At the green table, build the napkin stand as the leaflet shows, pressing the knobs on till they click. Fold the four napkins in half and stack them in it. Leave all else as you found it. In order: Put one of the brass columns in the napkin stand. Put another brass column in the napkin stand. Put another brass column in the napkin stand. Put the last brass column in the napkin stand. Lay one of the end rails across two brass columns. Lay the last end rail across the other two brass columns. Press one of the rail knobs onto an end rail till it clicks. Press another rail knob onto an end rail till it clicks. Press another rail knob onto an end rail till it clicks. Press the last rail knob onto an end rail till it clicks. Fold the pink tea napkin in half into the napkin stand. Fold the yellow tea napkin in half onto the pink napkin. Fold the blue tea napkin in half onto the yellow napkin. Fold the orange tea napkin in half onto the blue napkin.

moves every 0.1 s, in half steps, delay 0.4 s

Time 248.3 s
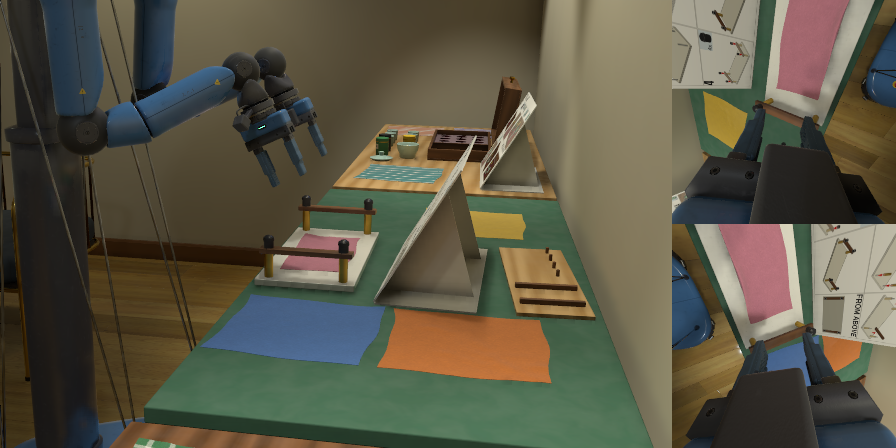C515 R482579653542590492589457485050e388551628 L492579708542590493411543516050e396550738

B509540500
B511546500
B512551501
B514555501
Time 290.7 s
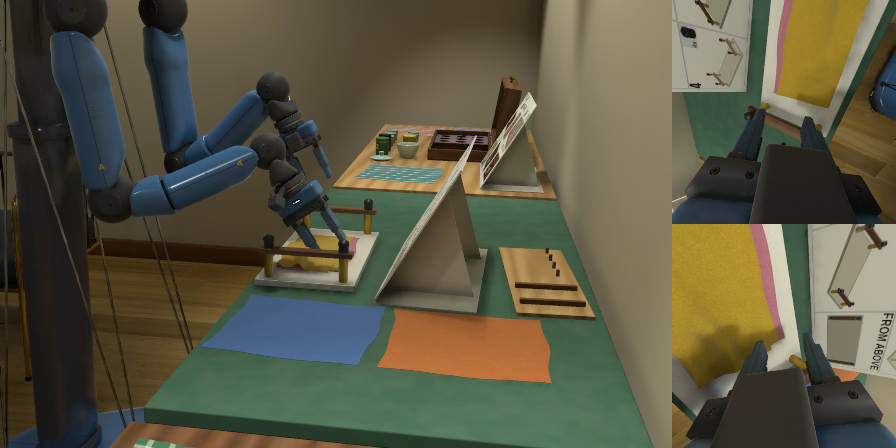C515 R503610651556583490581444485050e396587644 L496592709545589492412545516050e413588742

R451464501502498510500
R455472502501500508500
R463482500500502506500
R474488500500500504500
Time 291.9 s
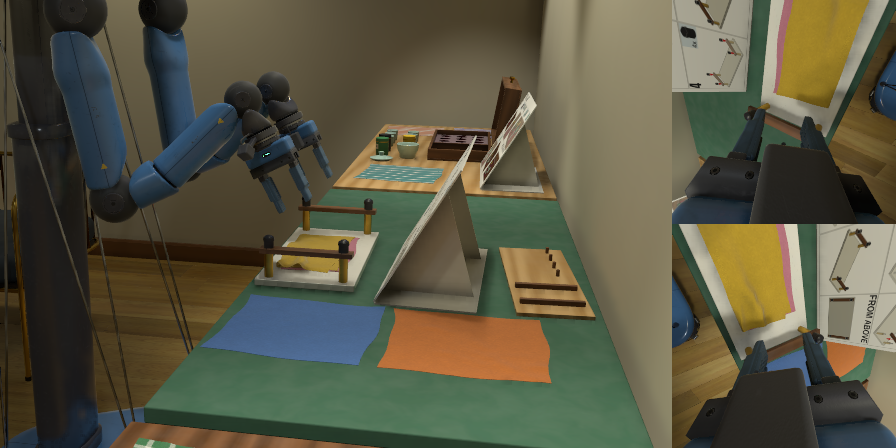C515 R485592651545589492588454485050e396588644 L496592709545589492412545516050e413588742

R536524478493504494500
R535528479493504494500
R533530482494504496500
R532532484493504494500
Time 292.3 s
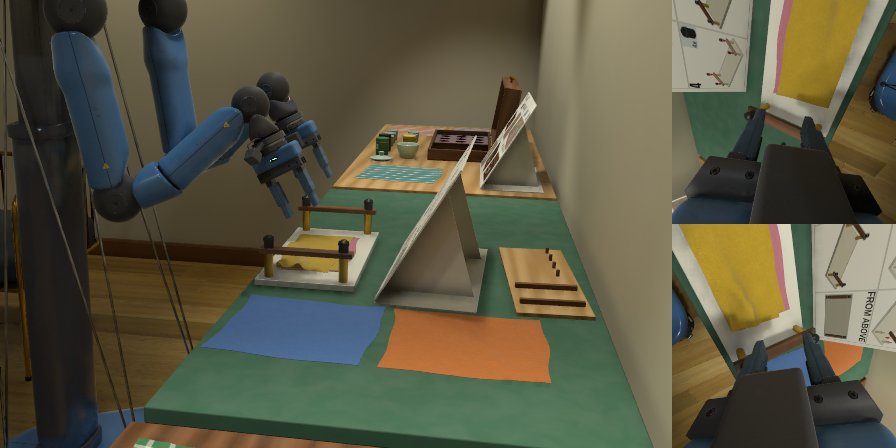C515 R492595647546588488587453484050e399587644 L496592709545589492412545516050e413588742

R530534489491504495500
R527538493491504495500
R524540494493504494500
R518542497493504494500
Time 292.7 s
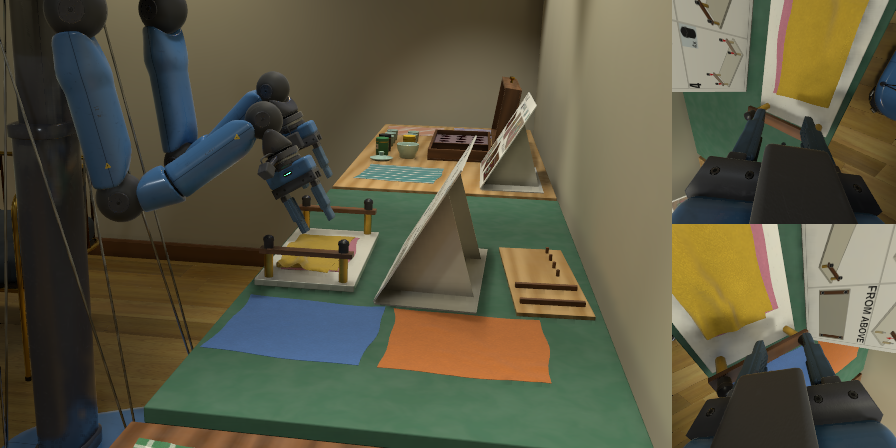C515 R499602643549585483584448484050e400587644 L496592709545589492412545516050e413588742

R514540496493504494500
R509536496494502496500
R504530498
R500522500
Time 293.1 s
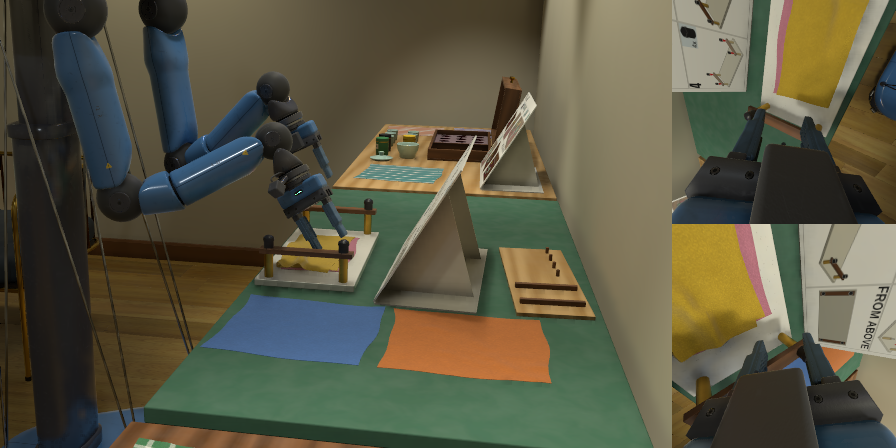C515 R505611641551582476582445485050e399587644 L496592709544589492412545516050e413588742

R500510500
hold
hold
R499502503
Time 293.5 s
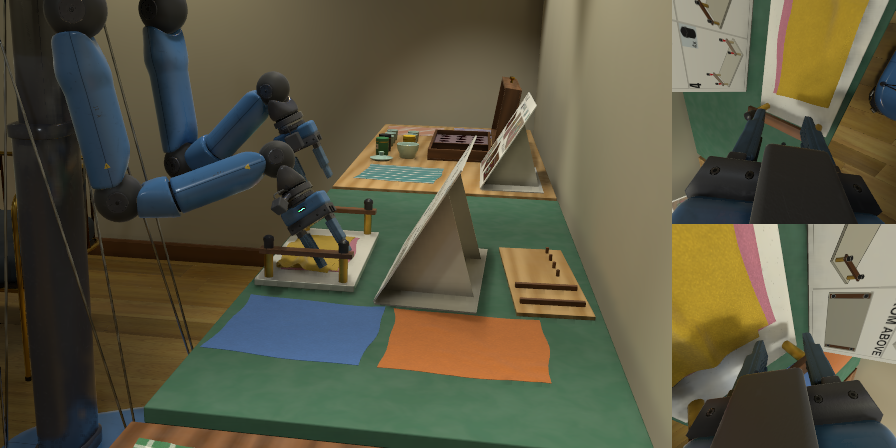C515 R506618641553581473581443486050e398587644 L496592709545589492412545516050e413588742

R499506507
R498506505
R498506501
R500504500
hold
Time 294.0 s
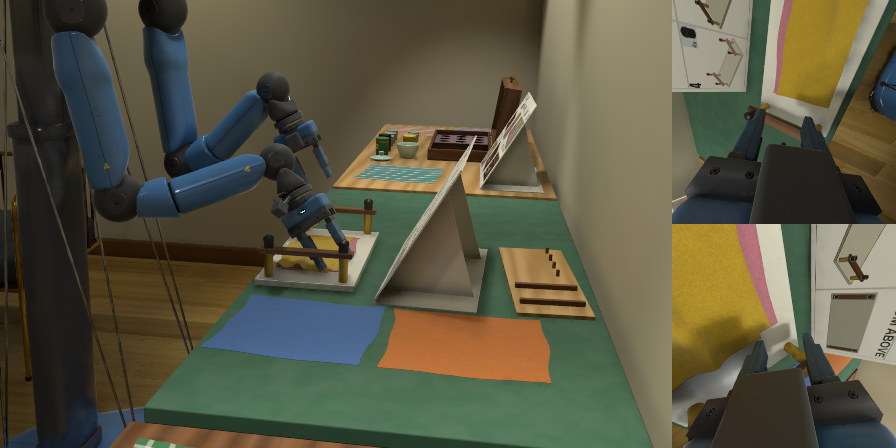C515 R506618641553581473581443486050e398587644 L496592709545589492412545516050e413588742

L502500499
hold
hold
hold
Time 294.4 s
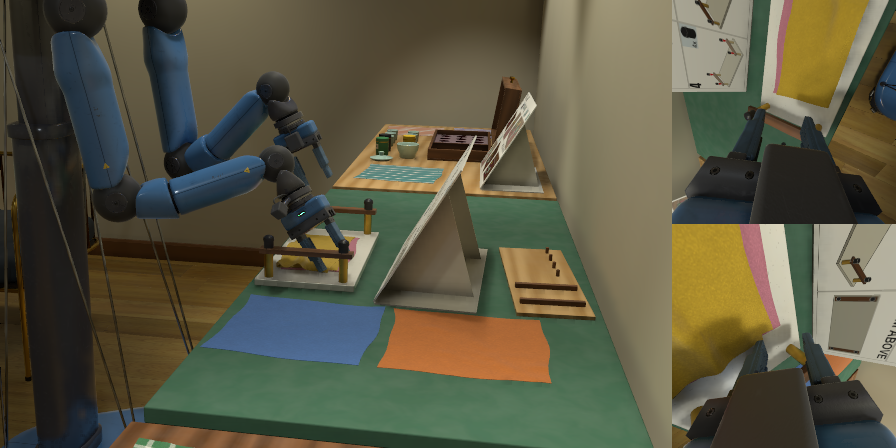C515 R506619642553581473581443486050e398587644 L495592709545589492412545516050e413588742

R502502499
R506502498
R507502497
R510502498
R510502498
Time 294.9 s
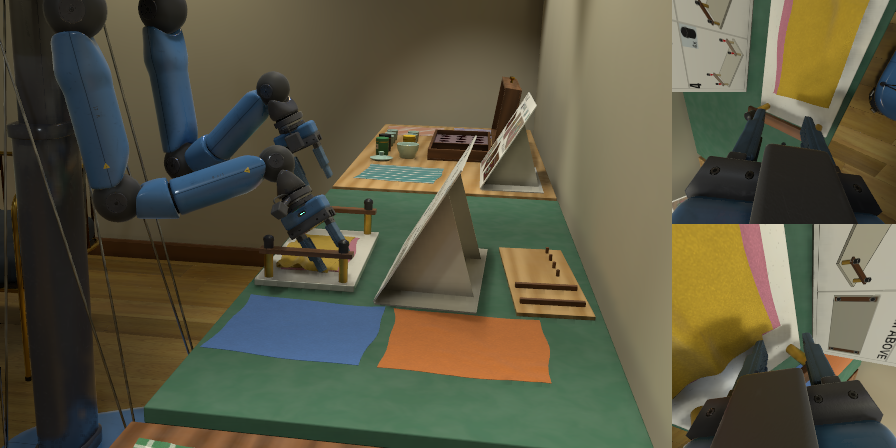C515 R506619642553581473581443486050e398587644 L496592709545589492412545516050e413588742

hold
hold
hold
R502498499
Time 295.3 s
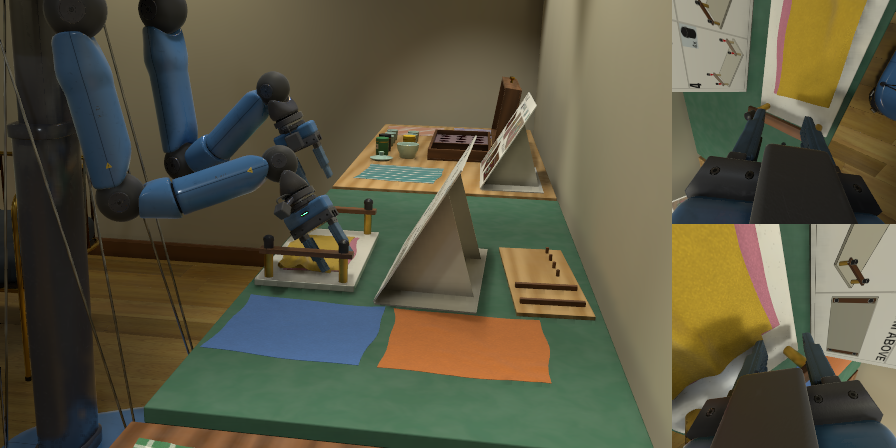C515 R508619641552581473581443486050e400587644 L496592709545589492412545516050e413588742

R501496497
R500496496
R500498494
R498502494
R499506498
R500506500
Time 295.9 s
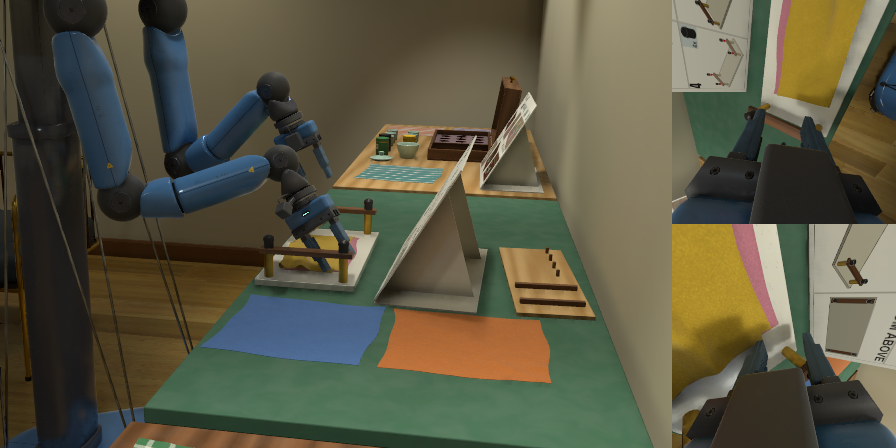C515 R508619641552581473581443486050e400587644 L496592709544589492412545516050e413588742

R500504500
hold
hold
L510506492499498498500
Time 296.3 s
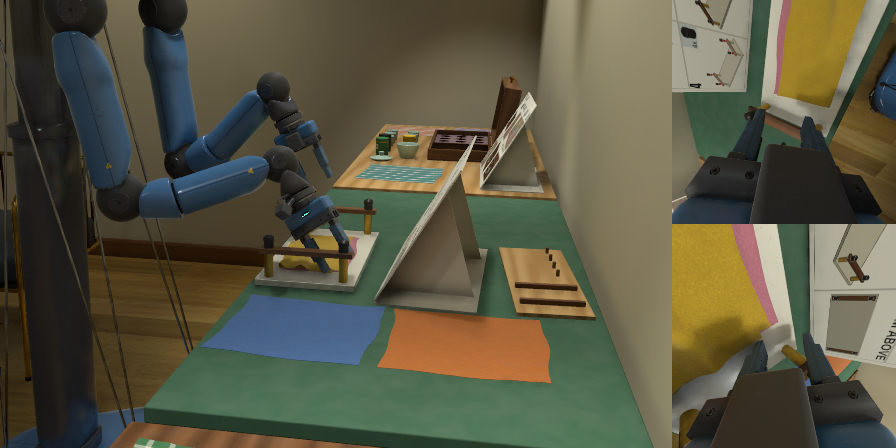C515 R508619640553581473581443486050e400587644 L496592709545589492412545516050e413588742

L521510483
L530514474500500496500
L536520467500500494500
L537524465500500494500
L538524467500500494500
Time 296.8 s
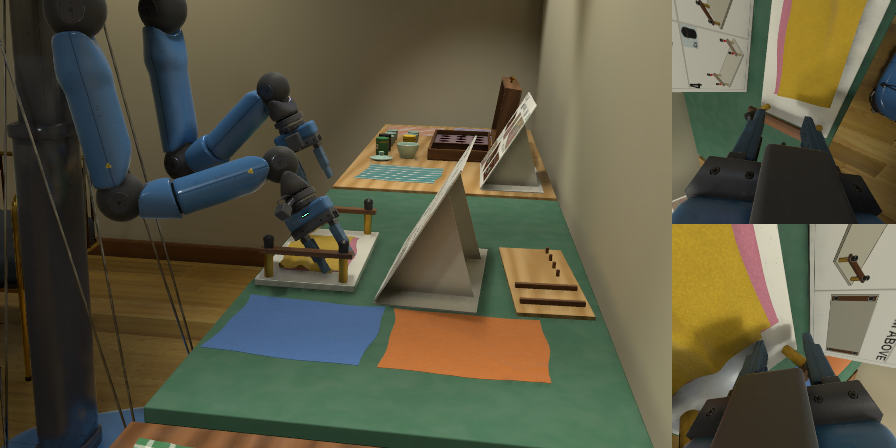C515 R508619640553581473581443486050e400587644 L497592707545589492412546515050e414587741

L537524465500500494500
L535526466498500494500
L534528466498500494500
L534528466499502492500
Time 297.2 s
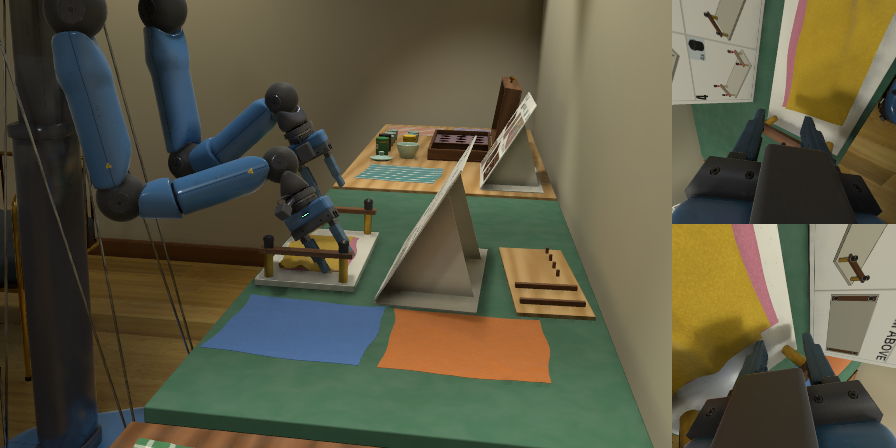C515 R508619640553581473581443486050e400587644 L505597700549587492414549515050e417587739

L533528464
L531528465498500496500
L528530464498500496500
L525534468498500496500
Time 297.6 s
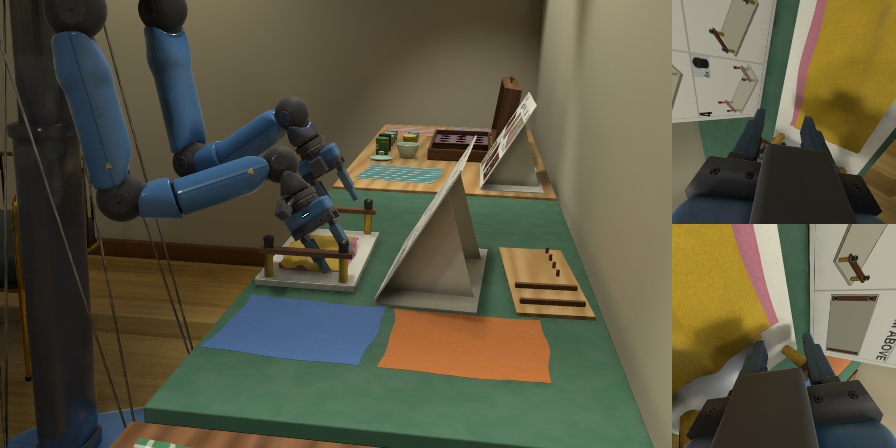C515 R508619640553581473581443486050e400587644 L513603693553585491417553514050e420586736

L522534475
L515536485499500498500
L510532492
L505522496
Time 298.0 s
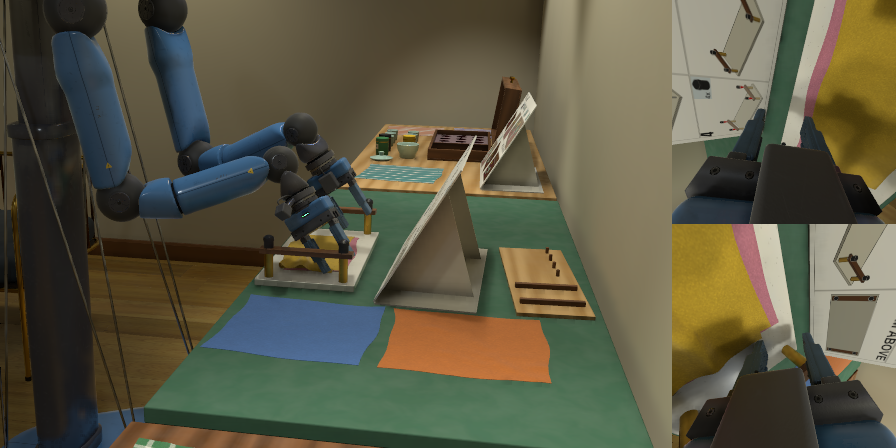C515 R508619640553581473581443486050e400587644 L519610685555583491418556514050e424585733

L501514497
L500510500
L500508500
L500506500
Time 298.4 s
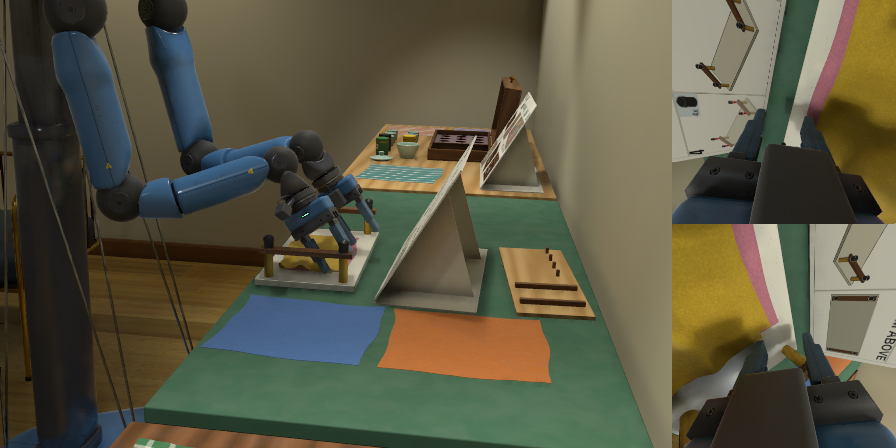C515 R508619640553581473581443486050e400587644 L523617682556582490419557514050e425584732

hold
hold
R500500500 L500502500
R500496500
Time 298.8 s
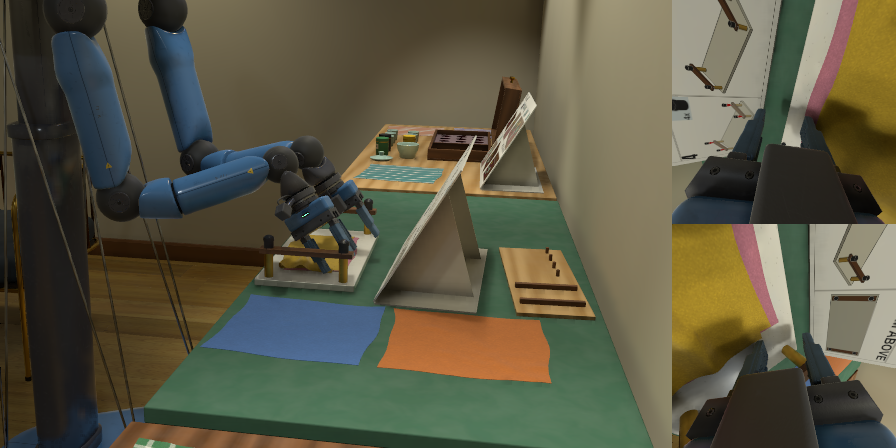C515 R508619640553581473581443486050e400587644 L523619682556582490419557514050e425584732

R502496504
R501498508
R500502506
R501504502
R500504500
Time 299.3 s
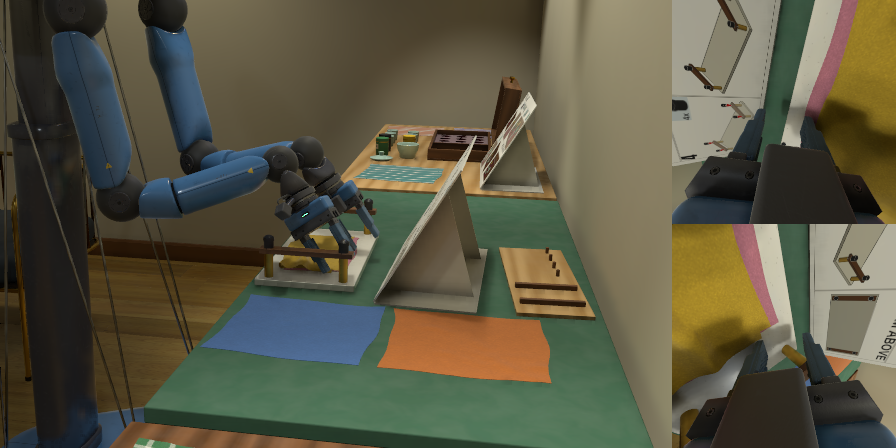C515 R508619640552581473581443486050e400587644 L523619682556582490419557514050e425584732

R500504500
R504504498
R508504499
R510504498
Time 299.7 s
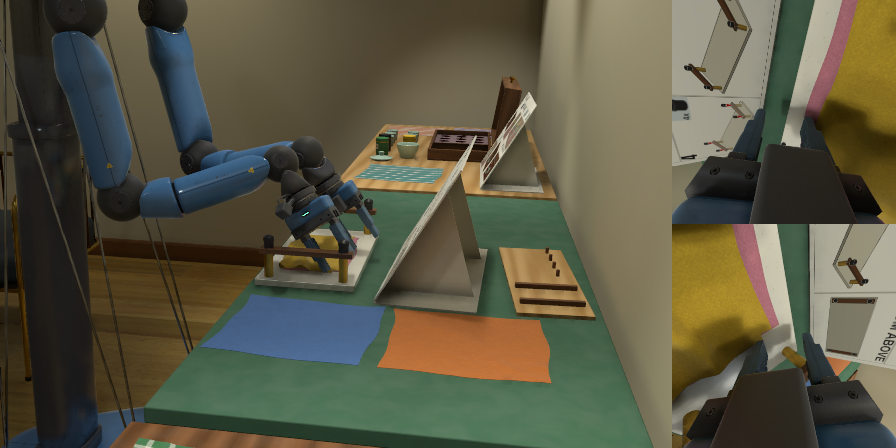C515 R508619641553581473581443486050e400587644 L523619682556582490419557514050e425584732

R512504497
R510504498
R508504499
hold
hold
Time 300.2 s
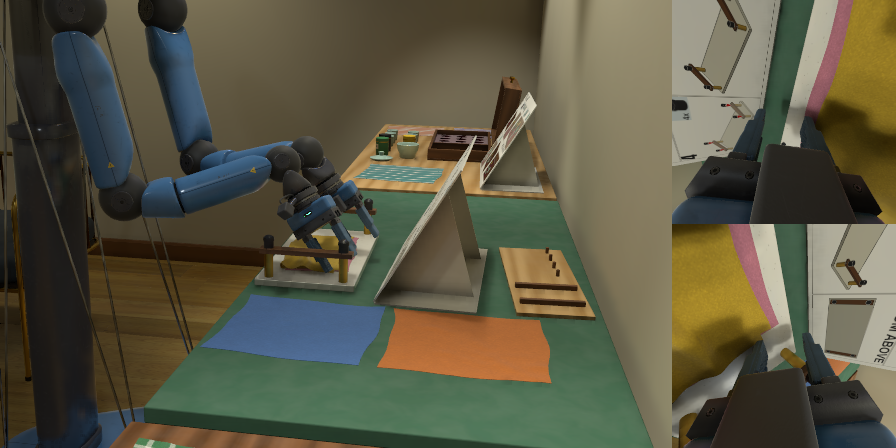C515 R509619641553581473581443486050e401587644 L522619682556582490419557514050e425584732

hold
R497504499
R492504501
R487504501
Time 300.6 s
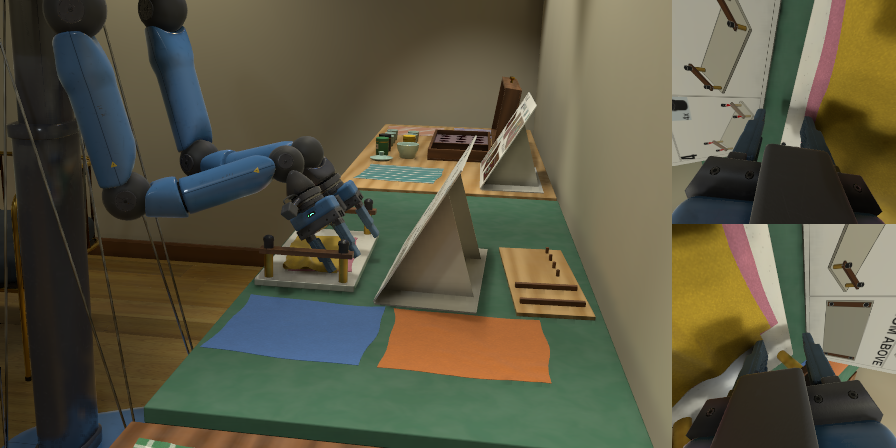C515 R511619641552581473581443486050e403586644 L522619682556582490419557514050e425584732

R486504502
R487504501
R490504502
R494504500
hold
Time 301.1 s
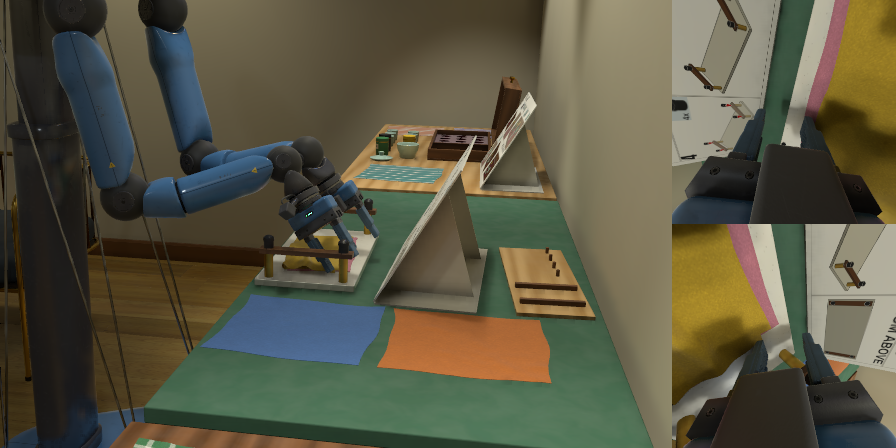C515 R509619641553581473581443486050e400587644 L523619682556582490419557514050e425584732

hold
R500500500 L500496500
R500494500 L500490500
R498482501 L498478505
